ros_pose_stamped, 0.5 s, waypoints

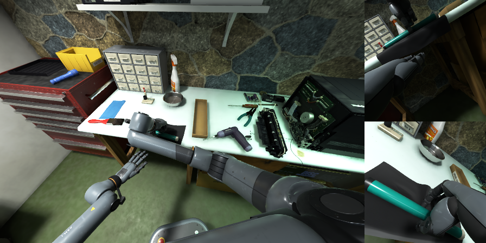R 581 29 816, 0 1 -100, 78 -63 -1, 15, tips 17 24 123, 25 68 125, 6 44 70, -13 41 63. L 447 161 667, 25 -34 -91, -79 47 -39, 28, tips 57 -103 74, 33 -143 96, 6 -153 102, -22 -144 97. Base. Head -11 46. Camera 129 -16 1355, 68 -14 -72, -20 -98 0
right_pose: {position: {x: 0.5811, y: 0.0291, z: 0.8165}, orientation: {x: -0.901, y: -0.433, z: -0.003, w: 0.006}}
right_gripper: {position: 0.0149}
right_thumb: {thumb_x: 0.0174, thumb_y: 0.0244, thumb_z: 0.1235}
right_index: {index_x: 0.0254, index_y: 0.0678, index_z: 0.1246}
right_middle: {middle_x: 0.0056, middle_y: 0.0439, middle_z: 0.0702}
right_ring: {ring_x: -0.0132, ring_y: 0.0407, ring_z: 0.0625}
left_pose: {position: {x: 0.4474, y: 0.1614, z: 0.6673}, orientation: {x: -0.469, y: 0.857, z: -0.213, w: 0.029}}
left_gripper: {position: 0.0282}
left_thumb: {thumb_x: 0.0575, thumb_y: -0.1031, thumb_z: 0.0739}
left_index: {index_x: 0.0333, index_y: -0.1428, index_z: 0.0964}
left_middle: {middle_x: 0.0056, middle_y: -0.1528, middle_z: 0.1016}
left_ring: {ring_x: -0.0218, ring_y: -0.1437, ring_z: 0.0968}
base: {forward: 0.0000, left: 0.0000, turn_left: 0.000}
head: {pan: -0.199, tilt: 0.798}

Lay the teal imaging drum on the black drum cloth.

right_pose: {position: {x: 0.5779, y: 0.0310, z: 0.8152}, orientation: {x: -0.901, y: -0.433, z: 0.000, w: 0.007}}
right_gripper: {position: 0.0150}
right_thumb: {thumb_x: 0.0173, thumb_y: 0.0242, thumb_z: 0.1235}
right_index: {index_x: 0.0252, index_y: 0.0676, index_z: 0.1247}
right_middle: {middle_x: 0.0056, middle_y: 0.0439, middle_z: 0.0703}
right_ring: {ring_x: -0.0134, ring_y: 0.0407, ring_z: 0.0626}
left_pose: {position: {x: 0.4479, y: 0.1614, z: 0.6670}, orientation: {x: -0.469, y: 0.857, z: -0.213, w: 0.028}}
left_gripper: {position: 0.0287}
left_thumb: {thumb_x: 0.0580, thumb_y: -0.1031, thumb_z: 0.0739}
left_index: {index_x: 0.0329, index_y: -0.1424, index_z: 0.0967}
left_middle: {middle_x: 0.0056, middle_y: -0.1529, middle_z: 0.1014}
left_ring: {ring_x: -0.0223, ring_y: -0.1437, ring_z: 0.0967}
